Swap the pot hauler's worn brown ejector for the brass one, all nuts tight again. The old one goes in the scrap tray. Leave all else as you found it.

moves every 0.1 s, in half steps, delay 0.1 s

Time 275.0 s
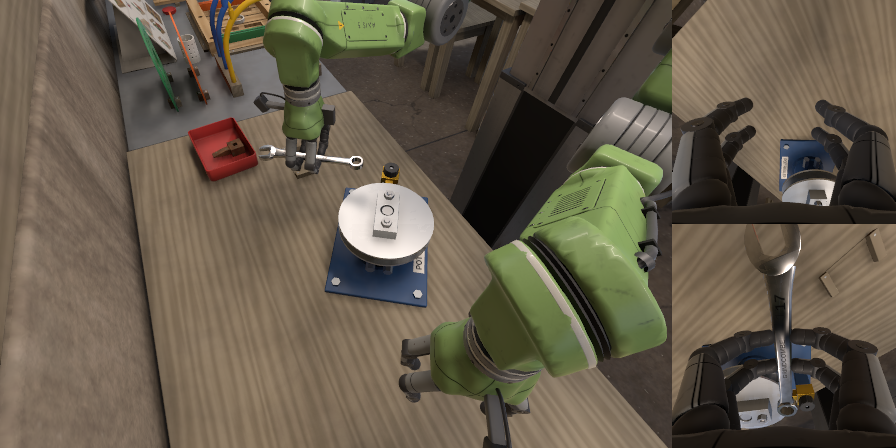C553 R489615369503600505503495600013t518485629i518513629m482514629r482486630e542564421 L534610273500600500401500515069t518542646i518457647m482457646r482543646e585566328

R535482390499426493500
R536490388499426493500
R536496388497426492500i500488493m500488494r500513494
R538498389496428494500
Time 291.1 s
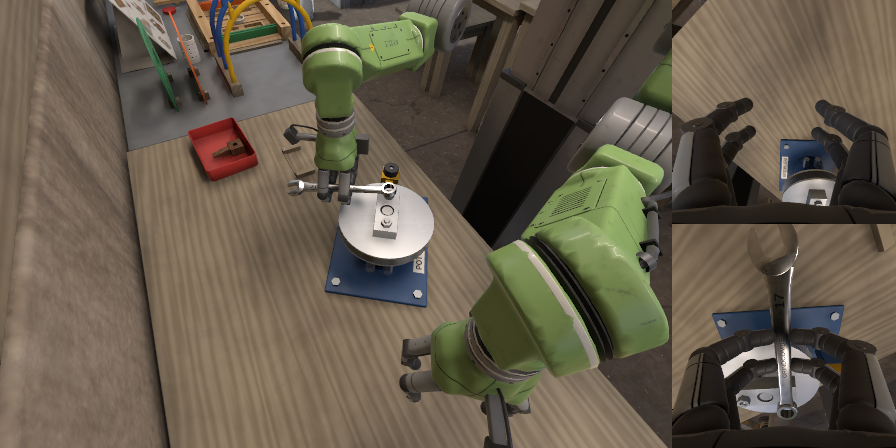C553 R501622362505600499520500598012t518485630i518512629m482513630r482486630e546569422 L534610273500600500401500515069t518542646i518457647m482457646r482543646e585566328

R502506501i502489493m502488493r502514491
R504502502i502488493m502488494r502514492
Ri502488493m502489494r502514492
R505498503i502488493m502489494r502514492
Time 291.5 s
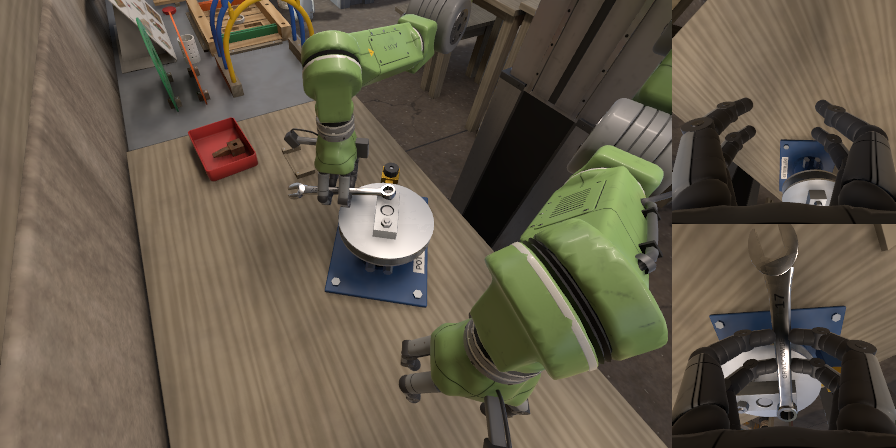C553 R501623361506600499520500598012t518485630i518512629m482513630r482486630e546569422 L534610273500600500401500515069t518542646i518457647m482457646r482543646e585566328

R506498501i502488493m502489494r502514492
R506498501501500503500i502488493m502489494r502514492
R506496501500500504500i502488493m502489494r502514492
R506494501501500507500i502488493m502489494r502514492
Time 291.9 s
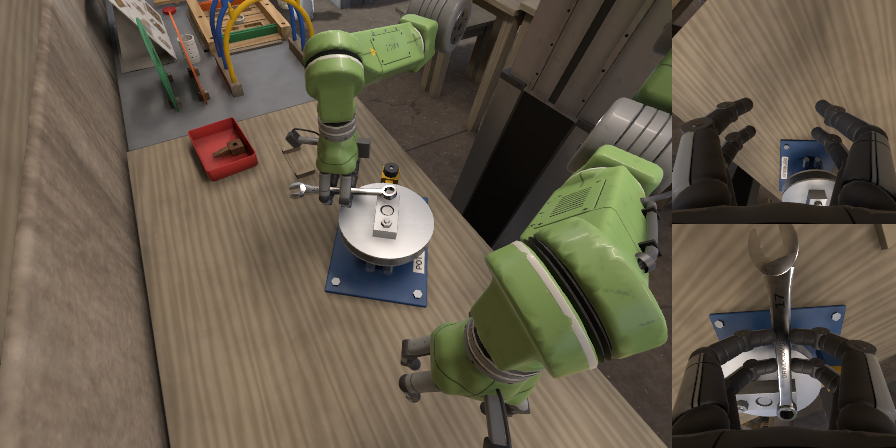C553 R501623361504600499521500598012t518485630i518512629m482513630r482486630e547569422 L533610273500600500401500515069t518542646i518457647m482457646r482543646e585566328

R505492503502500510500i502488493m502489494r502514492
R505490503503500513500i502488493m502489494r502514492
R504490502503500513500i502488493m502489494r502514492
R504492502501500512500i502488492m502489494r502514492
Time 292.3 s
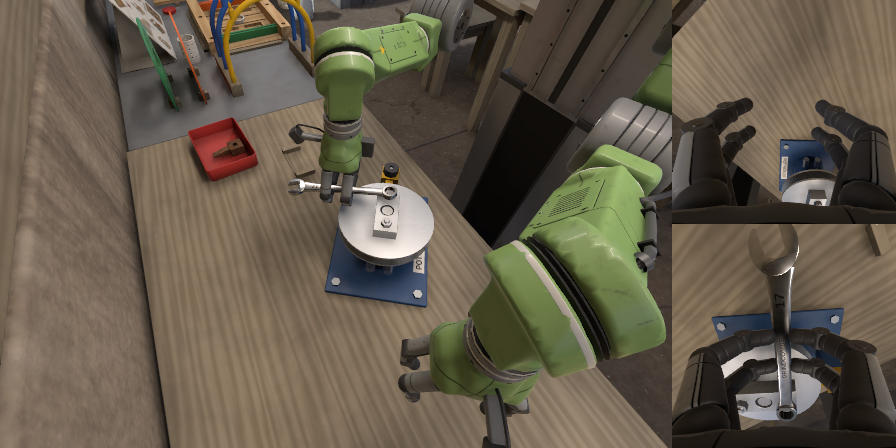C553 R501621362496600501521500598012t518485630i518512629m482513630r482486630e548569423 L534610273500600500401500515069t518542646i518457647m482457646r482543646e585566328

R501494503i502488492m502489494r502514492
R501498503501500503500i502488492m502489494r502514492
Ri502488493m502489495r502514492
Ri502488493m502489495r502514492
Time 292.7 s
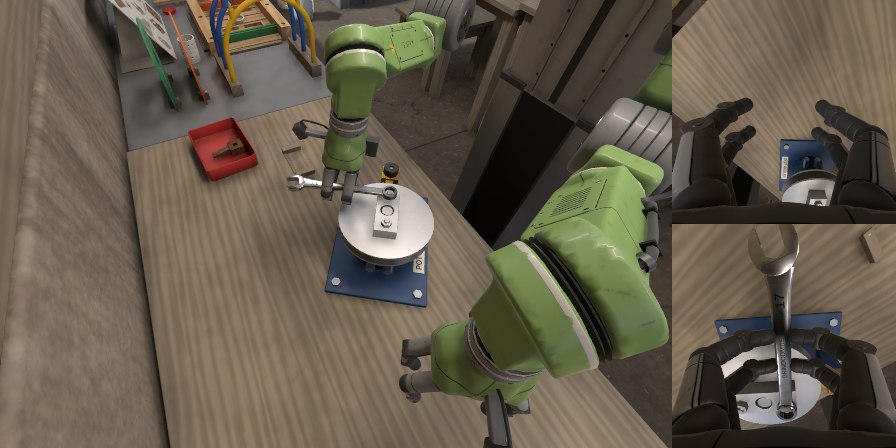C553 R501621362493600501521500598012t518485630i518512629m482513630r482486630e549569424 L534610273500600500401500515069t518542646i518457647m482457646r482543646e585566328

Ri502488493m502489495r502514492
Ri502488493m502488494r502514492
R501498503t500508496i502486491m502486492r502517490
R503498508500506500500t500511494i502482488m502482489r502520487
R504498513500516500500i502481487m502481489r502521486
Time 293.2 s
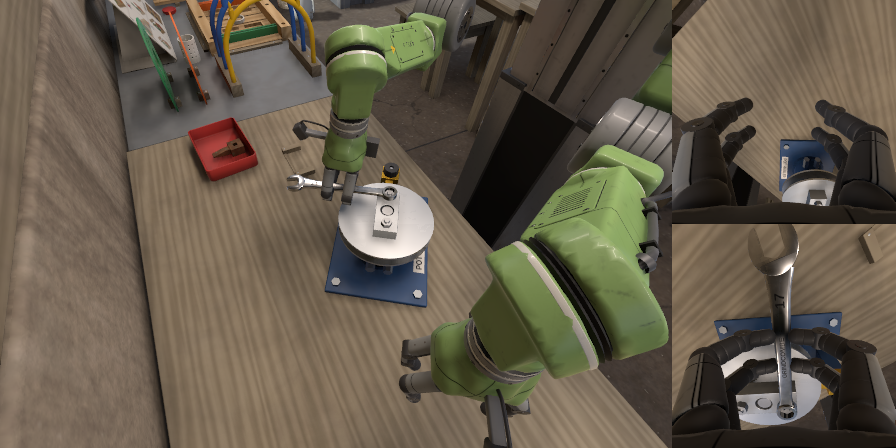C553 R501621362493600501521500598012t518485630i518512629m482513630r482486630e549569424 L534610273500600500401500515069t518542646i518457647m482457646r482543646e585566328

R507498521500526500500i502481487m502482489r502521486
R511498528500532500500i502481487m502482489r502521486
R514498530500536500500i502481487m502481489r502521487
R515498528500536500500i502481487m502482489r502521486
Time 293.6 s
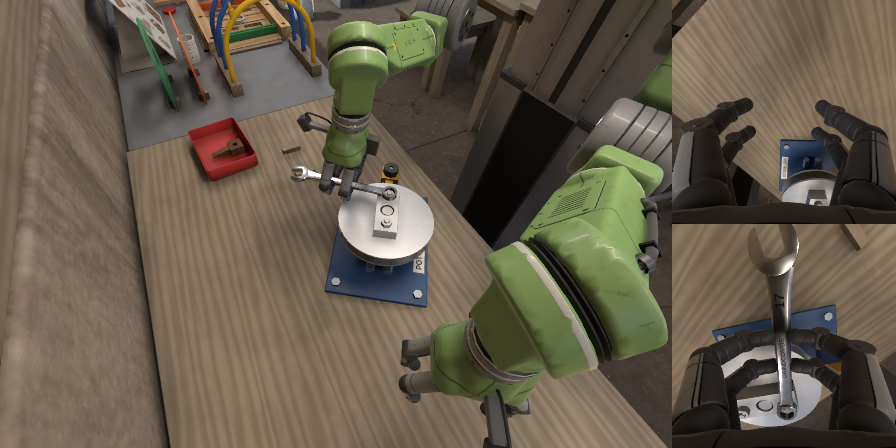C553 R502621366493600503541500591012t518485629i518512629m482513630r482486630e551570427 L534610273500600500401500515069t518542646i518457647m482457646r482543646e585566328

R517498529500536500500i502481487m502482489r502521486
R518498527500536500500i502481487m502482489r502521486
R521498526500536500500i502481487m502482489r502521486
R521498524500536500500i502481487m502482489r502521486
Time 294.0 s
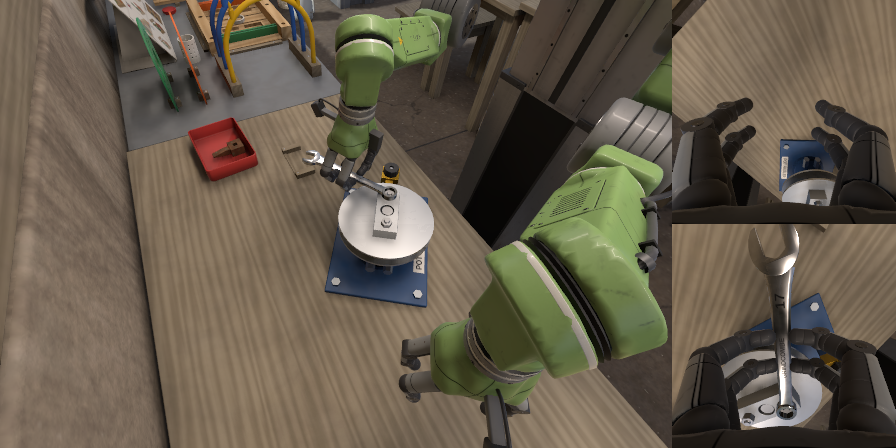C553 R506621372494600504564501577012t518485629i518512629m482513630r482486630e554571432 L534610273500600500401500515069t518542646i518457647m482457646r482543646e585566328

R524500523500534500500i502481487m502482489r502521486
R525500522500534500500i502481487m502482489r502521486
R528500521501534498500i502481487m502482489r502521486
R530498520501534498500i502481487m502482489r502521486
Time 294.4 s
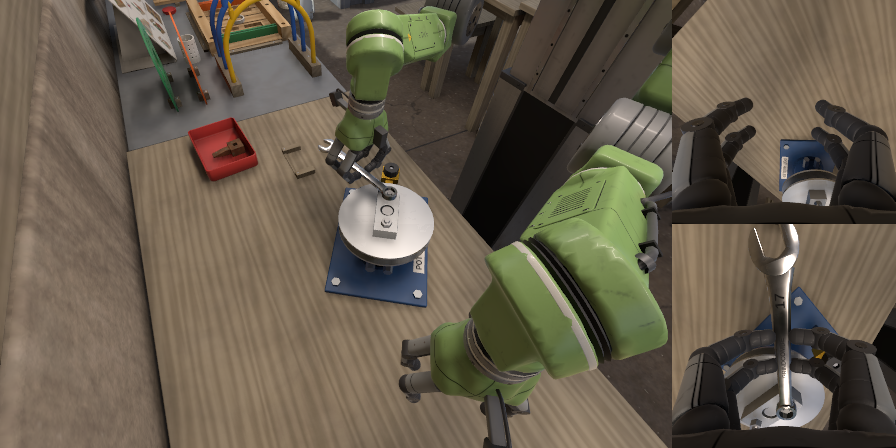C553 R511621376495600506584501555012t518485629i518512629m482513630r482486630e557572436 L534610273500600500401500515069t518542646i518457647m482457646r482543646e585566328

R533500519501534498500i502481487m502482489r502521486
R534500517501532498500i502482487m502482489r502521486
R531500513499526497500i502482487m502482489r502521486
R526500511499520497500i502482487m502482489r502521486
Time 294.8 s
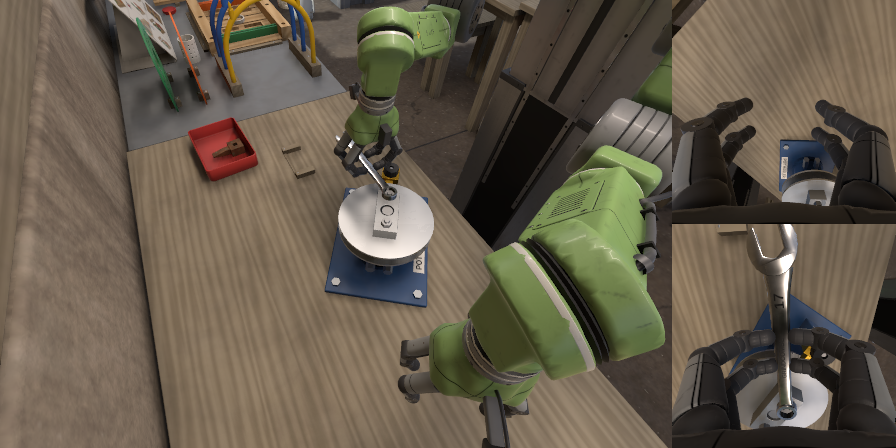C553 R515621379497600506594501534012t518484629i518512629m482512630r482485630e559572439 L533610273500600500401500515069t518542646i518457647m482457646r482543646e585566328

R521500508i502482487m502483489r502522486
Ri502482487m502483489r502522486
Ri502482487m502483490r502521486
Ri502482487m502483490r502522486
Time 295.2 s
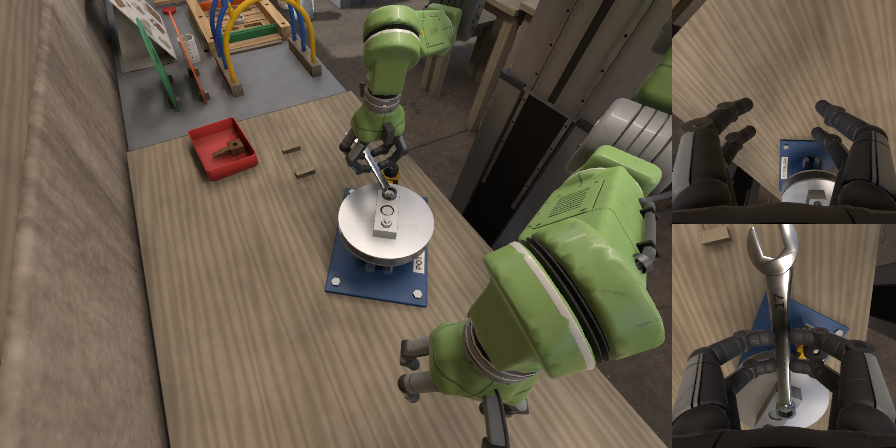C553 R517620379497600506595501530012t518484629i518512629m482512630r482485630e559572440 L533610273500600500401500515069t518542646i518457647m482457646r482543646e585566328

Ri502482487m502483490r502522486
R512500504500502500500i502482486m502483489r502522485
R513502504i502482486m502483489r502522485
R515500505501504498500i502482486m502483489r502522485
Ri502482487m502483489r502522486
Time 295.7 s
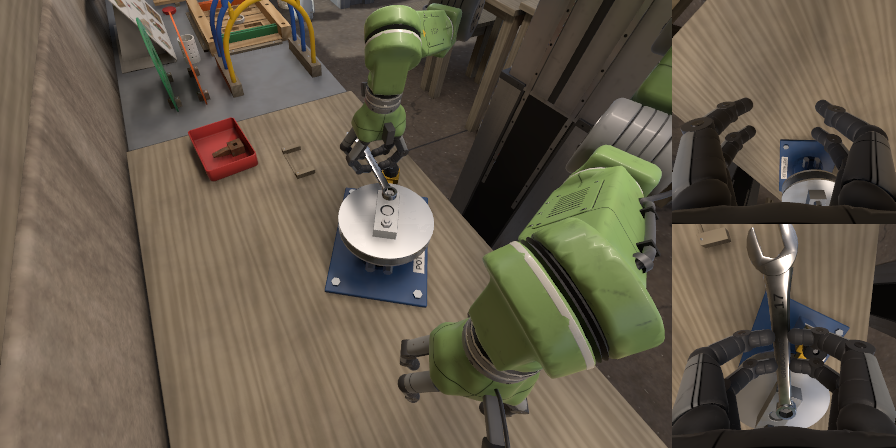C553 R517620380497600507596501527012t518484629i518512629m482512630r482485630e559572440 L533610273500600500401500515069t518542646i518457647m482457646r482543646e585566328

R513502504501502498500i502482486m502483489r502522485
Ri502482486m502483489r502522485
Ri502483486m502483489r502522485
Ri502483486m502483489r502522485
R512500504i502483486m502483489r502522485
R507500504499496497500i502483486m502483489r502522485
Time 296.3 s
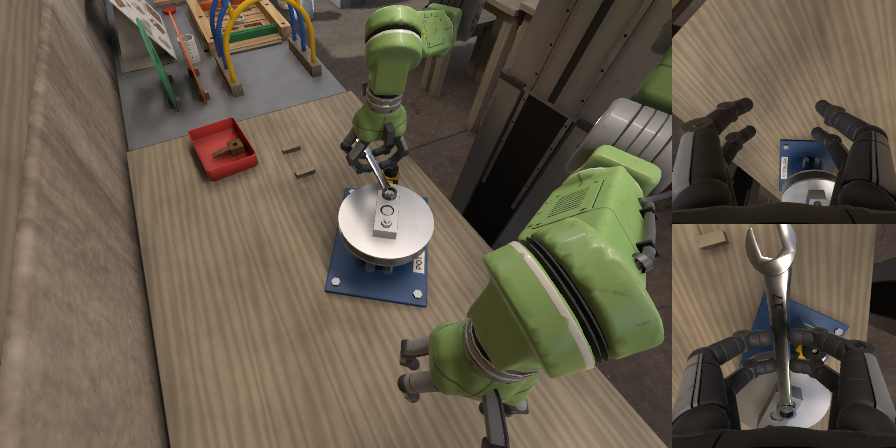C553 R517620380497600507596501526012t518484629i518511629m482512630r482485630e559572440 L533610273500600500401500515069t518542646i518457647m482457646r482543646e585566328

R504500502498494499500i502483486m502483489r502522485
R497500501500492500500i502482486m502483489r502522485
R492500498500490500500i502482486m502483489r502522485
R492500498500492500500i502482486m502483489r502522485
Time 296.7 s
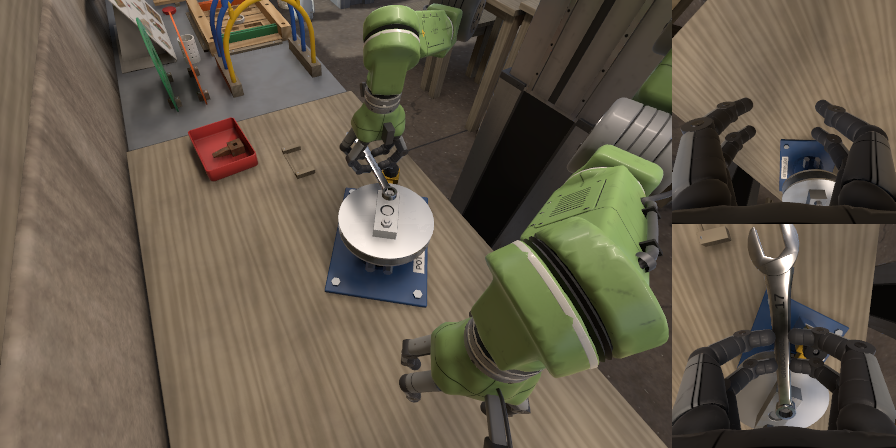C553 R516621379497600506595501531012t518484629i518512629m482512630r482485630e559572439 L534610273500600500401500515069t518542646i518457647m482457646r482543646e585566328

R496500500498494499500i502482486m502483489r502522485
R498498499492496498500i502482486m502483489r502522485
R500496500488498496500i502482486m502483489r502522485
R502496501488500496500i502482486m502482489r502522485
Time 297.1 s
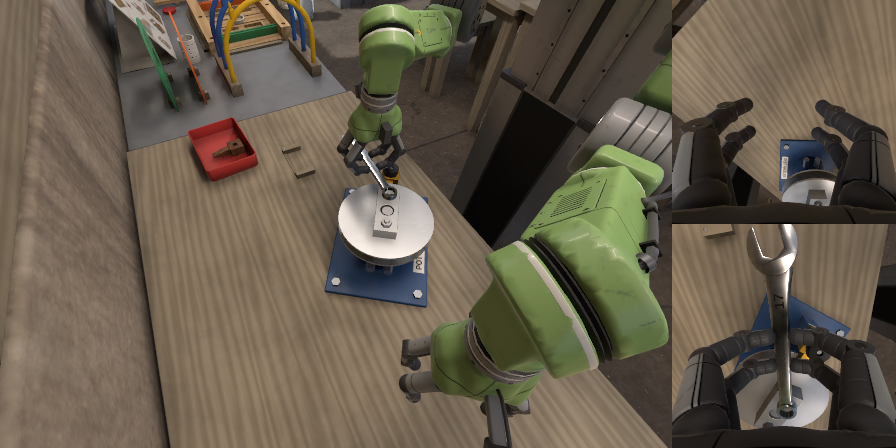C553 R515620379499600500594500533012t518484630i518512628m482513630r482486629e560573440 L534610273500600500401500515069t518542646i518457647m482457646r482543646e585566328

R502496501490500497500i502482487m502483489r502521485
Rt500512493i502482488m502483489r502520487
Ri502482488m502483489r502521486
Ri502482488m502483489r502521486
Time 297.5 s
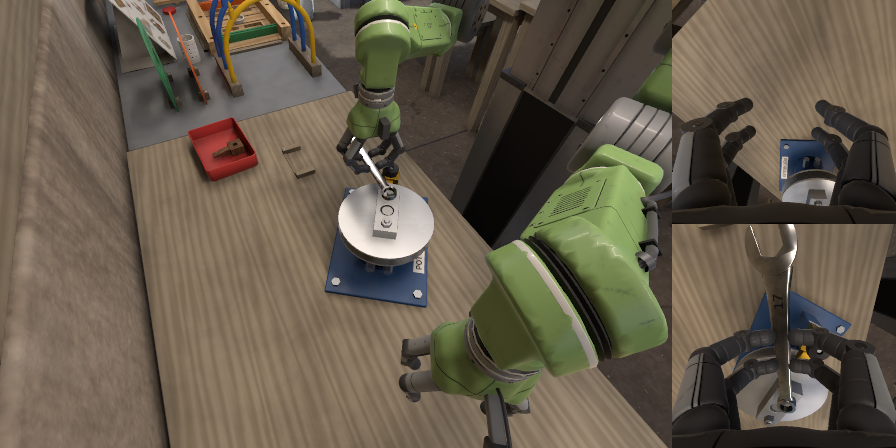C553 R516621379500600498594501533011t518484630i518512628m482512630r482486630e561573441 L534610273500600500401500515069t518542646i518457647m482457646r482543646e585566328

Ri502483488m502483489r502521486
R504498502498500499500i502483488m502483489r502521486
R506496501491504496500i502483488m502483489r502520486
R508496502483508494500i502483488m502483489r502521486
R506496501487502496500i502483488m502483489r502521485
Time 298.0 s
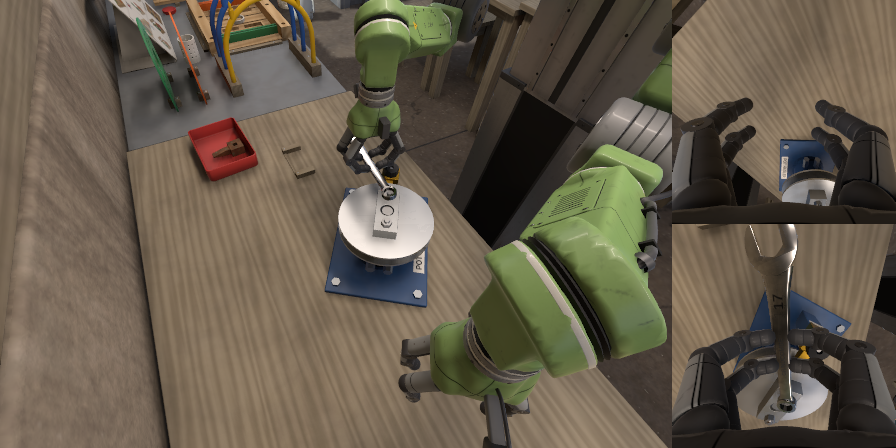C553 R516621379502600492595500530011t518484630i518511628m482512629r482487631e563574443 L533610273500600500401500515069t518542646i518457647m482457646r482543646e585566328

R502494501495496497500i502483489m502483490r502521484
R498492499496494498500i502483489m502483489r502521484
R496494498496492498500i502483489m502483489r502521483
R496496498498490499500i502484490m502485491r502521483
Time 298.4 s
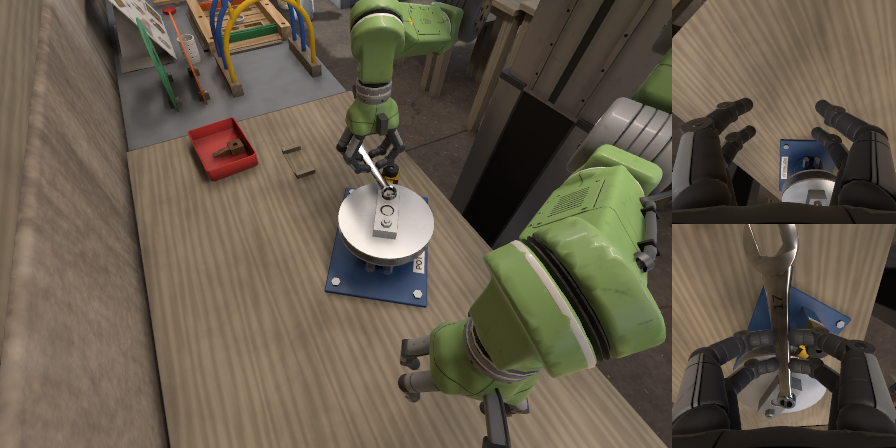C553 R516620378503599490594500533010t518484631i518510627m482510627r482486631e563573442 L534610273500600500401500515069t518542646i518457647m482457646r482543646e585566328

Rt500513491i502486492m502487494r502521483
R502500501500500500500i502486492m502487495r502521483
R505498503498508499500i502486492m502487495r502521483
Ri502486493m502487495r502521483
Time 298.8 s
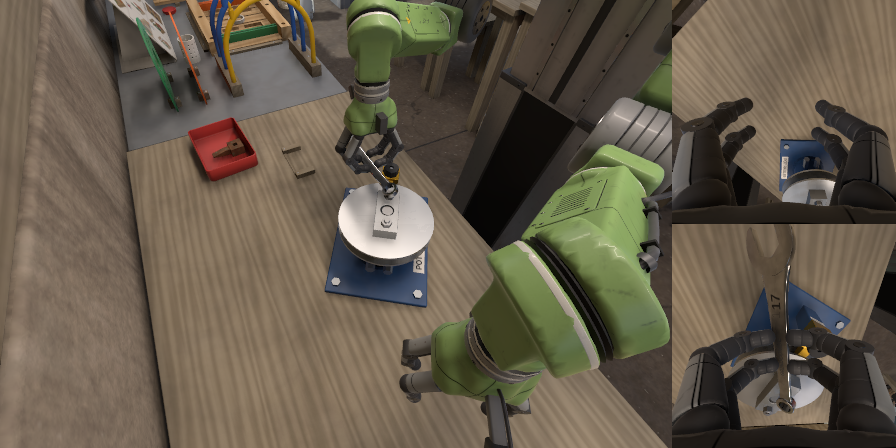C553 R516620378504599490594500535010t517484631i518510627m482510627r482486631e563574442 L534610273500600500401500515069t518542646i518457647m482457646r482543646e585566328

Ri502486492m502487495r502521482
Ri502486492m502487495r502522482
Rt501513490i502486492m502487495r502522482
R501500503i502486493m502487496r502522482
Ri502486493m502488496r502522482
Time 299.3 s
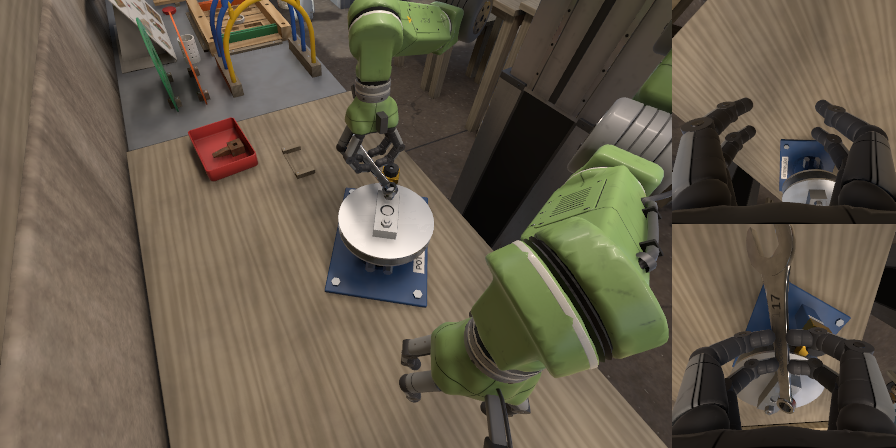C553 R516620378504599489594500533010t517484631i518510627m482510627r482486631e563574442 L534610273500600500401500515069t518542646i518457647m482457646r482543646e585566328

R501496503t501512491i502488494m502490497r502520483
R502488501501500503500t501511492i502490496m502491499r502519485
R497478505t500510492i502491496m502493499r502518485
R487470512502500501500i502491497m502493500r502517486
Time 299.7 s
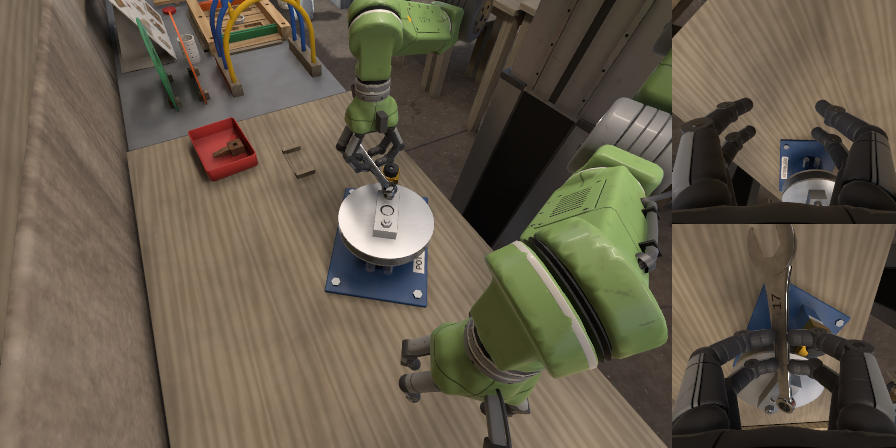C553 R515618379503599489594501533010t518484631i518510628m482511628r482487631e563573442 L534610273500600500401500515069t518542646i518457647m482457646r482543646e585566328

R469472527504498500500i502492497m502493499r502517486
R443482547505496503500t501509493i502492497m502493499r502516486
R422500562505496503500i502492496m502493498r502515487
R411520570507496504500i502492496m502493498r502515487
